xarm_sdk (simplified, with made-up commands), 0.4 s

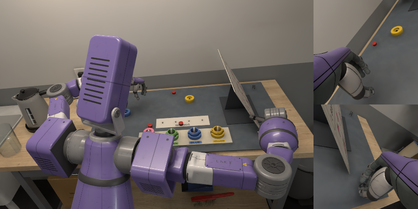R 472 -565 51, 0 0 -100, 93 -36 0, 9, tips 15 32 124, 24 56 125, 6 57 125, -10 40 65. L 600 103 123, 0 0 -100, -95 30 0, 32, tips 15 -23 124, 24 -70 125, 7 -70 125, -10 -40 66. Base. Camera -382 -394 855, 74 31 -59, 30 -95 -12
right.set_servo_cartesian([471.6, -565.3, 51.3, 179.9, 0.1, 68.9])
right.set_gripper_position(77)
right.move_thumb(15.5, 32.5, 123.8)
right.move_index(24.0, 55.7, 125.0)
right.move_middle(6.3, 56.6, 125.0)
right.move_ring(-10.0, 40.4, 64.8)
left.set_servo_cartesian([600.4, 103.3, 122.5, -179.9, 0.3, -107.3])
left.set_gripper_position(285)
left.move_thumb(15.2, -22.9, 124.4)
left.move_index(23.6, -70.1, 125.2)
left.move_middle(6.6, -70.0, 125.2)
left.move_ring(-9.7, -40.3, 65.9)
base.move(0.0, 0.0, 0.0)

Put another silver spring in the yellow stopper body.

right.set_servo_cartesian([424.4, -487.8, 59.3, 180.1, -0.2, 65.2])
right.set_gripper_position(0)
right.move_thumb(15.4, 36.5, 123.2)
right.move_index(23.7, 54.3, 125.4)
right.move_middle(6.3, 55.3, 124.4)
right.move_ring(-10.0, 41.4, 61.6)
left.set_servo_cartesian([600.2, 103.5, 122.6, -179.9, 0.3, -107.3])
left.set_gripper_position(288)
left.move_thumb(15.2, -22.4, 124.4)
left.move_index(23.6, -69.8, 125.2)
left.move_middle(6.6, -69.8, 125.2)
left.move_ring(-9.7, -40.2, 65.6)
base.move(-0.1, 0.0, 0.0)
